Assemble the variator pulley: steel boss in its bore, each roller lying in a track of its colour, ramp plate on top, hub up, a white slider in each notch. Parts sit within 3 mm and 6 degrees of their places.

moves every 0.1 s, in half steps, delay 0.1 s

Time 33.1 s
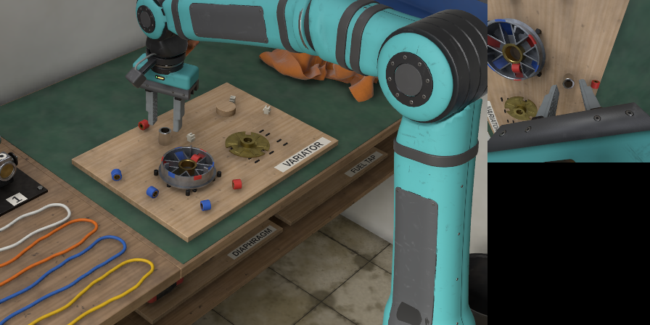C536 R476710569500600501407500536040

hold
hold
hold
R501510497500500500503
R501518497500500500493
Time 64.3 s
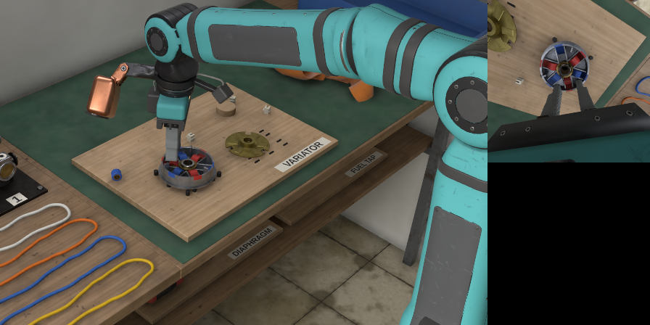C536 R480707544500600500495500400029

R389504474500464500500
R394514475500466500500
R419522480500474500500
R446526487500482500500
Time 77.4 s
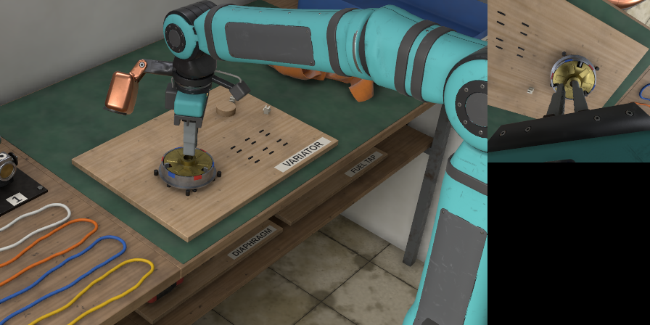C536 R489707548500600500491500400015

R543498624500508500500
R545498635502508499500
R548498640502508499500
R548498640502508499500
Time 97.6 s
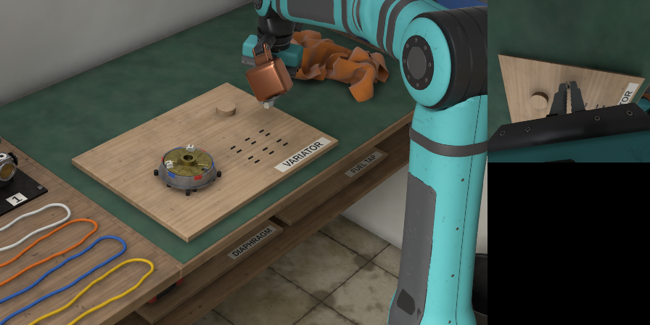C536 R525711600500600499594500466009

R464466424500562500500
R453488404500580500500
R447494394500590500500
R444498386501596502500
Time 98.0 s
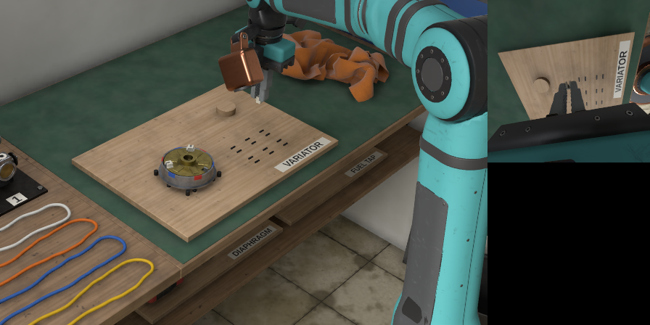C536 R519704588500600500576500435009

R443498384501596502500
R443498384501596502500
R443498384498596501500
R443498384498596501500
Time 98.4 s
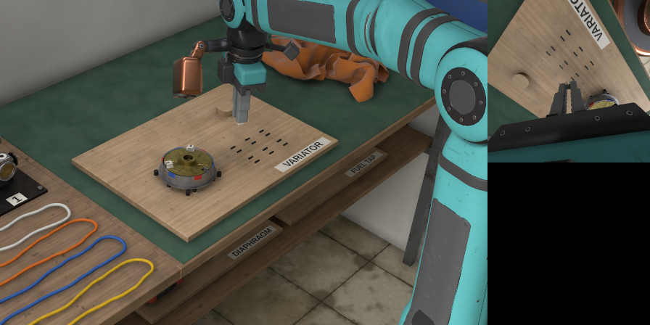C536 R509704568500600501526501403009

R445498388499594503500
R449498397501586502500
R458498411501574502500
R469506437498554501500
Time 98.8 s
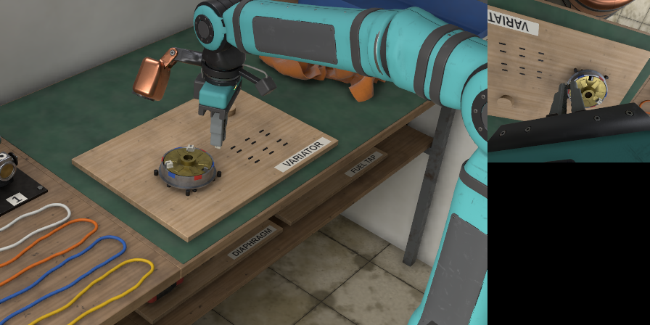C536 R500704548500600501468501405009

R480514458498536501500
R492516479498518501500
R496510490
R501504497
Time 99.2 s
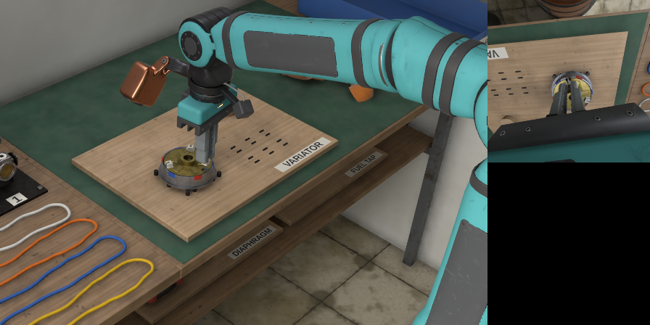C536 R495706539500600500444500417009

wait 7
R502498499
hold
hold
R503498501
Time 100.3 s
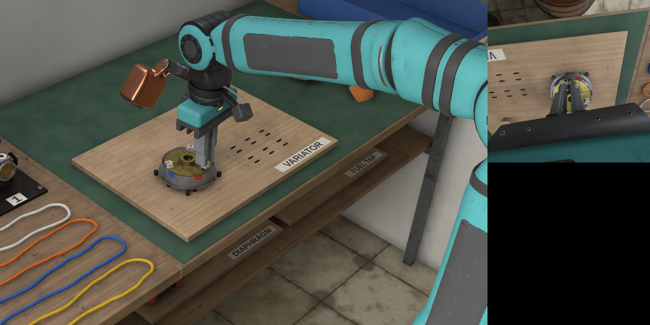C536 R495707539500600500444500417009

R501500502
R501502502
R501504502
R503506501
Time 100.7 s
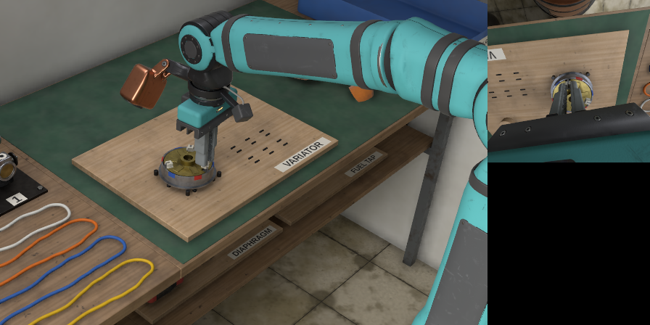C536 R495708539500600500444500417009

R502506499
R502508499
R502508499
R502508499
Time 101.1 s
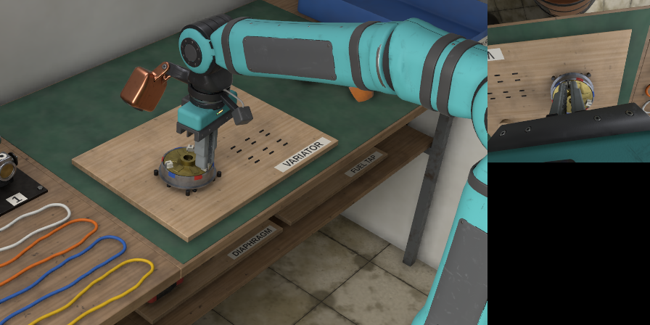C536 R495709539500600500444500417009

R502506499
R501504497
hold
hold
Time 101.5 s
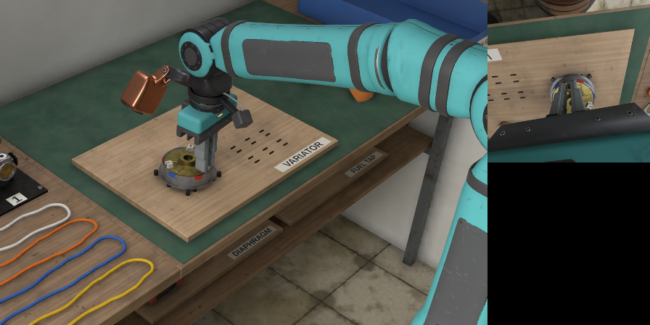C536 R496711539500600500444500417009

hold
R502498499500500500510
R502498499500500500507
hold
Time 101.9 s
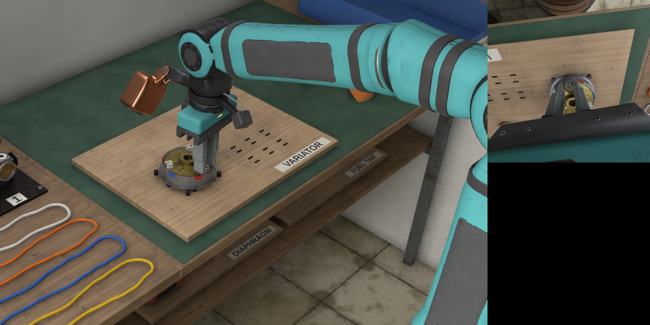C536 R496711539500600500444500417019

hold
R500490500
R500478500
R502456499500500500524
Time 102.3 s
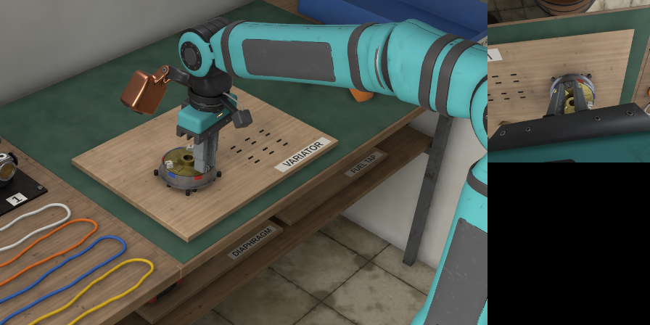C536 R495710539500600500444500417016

R502434496
R502412499
R502396499
R500398500
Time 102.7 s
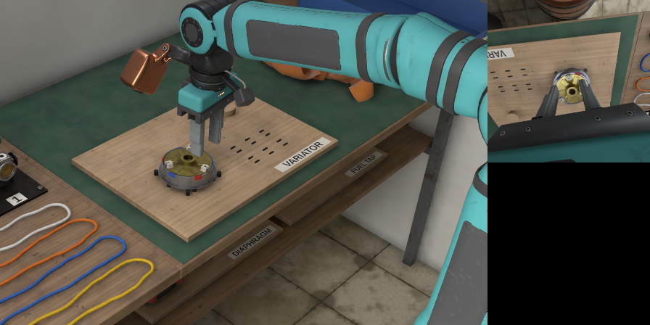C536 R496698539500600500444500417040

R501412497
R501440497
hold
R502488499
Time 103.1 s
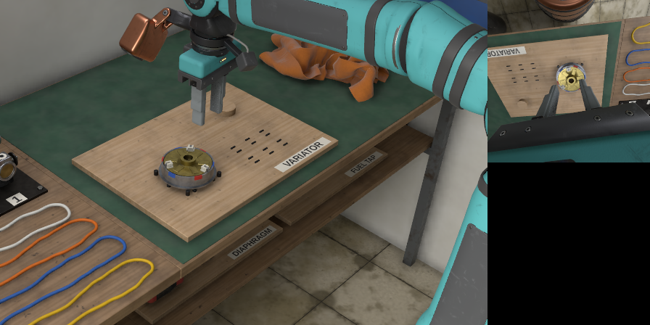C536 R495684539500600500444500417040

hold
R502498499
hold
hold
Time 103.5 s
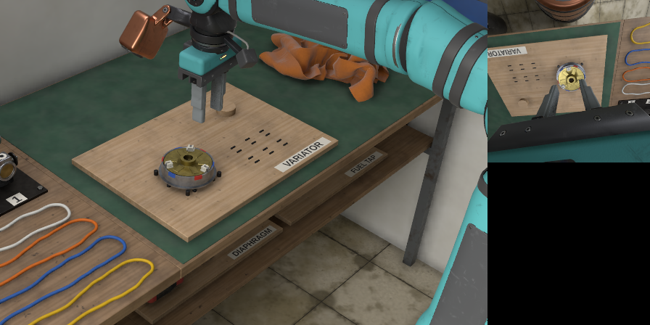C536 R496683539500600500444500417040

hold
hold
hold
hold
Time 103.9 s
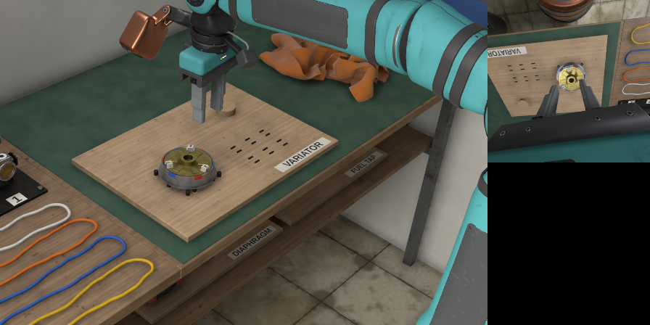C536 R496683539500600500444500417040

done
